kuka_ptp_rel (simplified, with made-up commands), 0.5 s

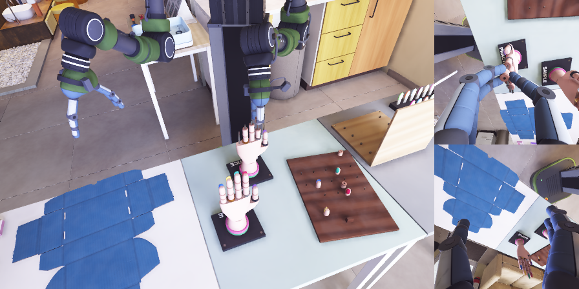R joints 3 14 115 -11 -91 -167, 564 -269 353, 0 0 -100, -94 35 0, 126, tips 0 -75 146, 12 74 147, -12 74 147. L joints -15 -12 128 -15 -87 -154, 398 157 257, -12 -3 -99, 96 24 -13, 5, tips 0 11 145, 12 -10 147, -12 -12 146. Torso joints 800. Base. Camera 1031 237 792, -67 -24 -71, -24 97 -10

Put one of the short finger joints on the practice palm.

L: PTP_REL {A1 0.06, A2 -0.10, A3 -0.06, A4 0.02, A5 0.16, A6 -0.01}
L: GRIP(0.0)
L: SET_middle({middle_x 0.0, middle_y 1.9, middle_z -0.1})
